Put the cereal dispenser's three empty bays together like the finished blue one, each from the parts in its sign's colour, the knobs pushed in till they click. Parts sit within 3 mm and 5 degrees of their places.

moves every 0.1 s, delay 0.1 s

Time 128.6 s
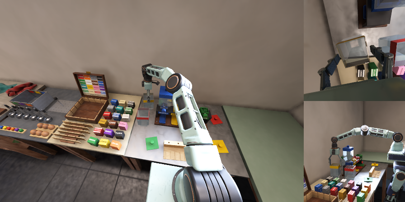C547 R492667416500600500504500400112e529574340

R501502500
hold
R500500500500500500477
hold
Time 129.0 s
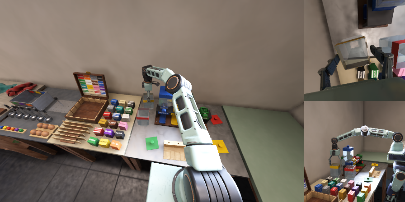C547 R492667416500600500504500400112e529574340

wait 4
R500500500500500500494
hold
hold
hold
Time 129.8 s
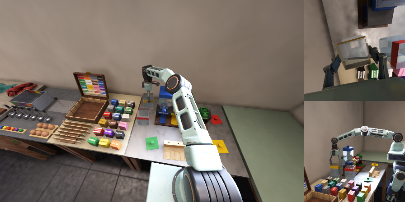C547 R492667416500600500504500400093e529574340

hold
R500488500
R501475501501500500500
R505461504502501500500
R510452506502503501500
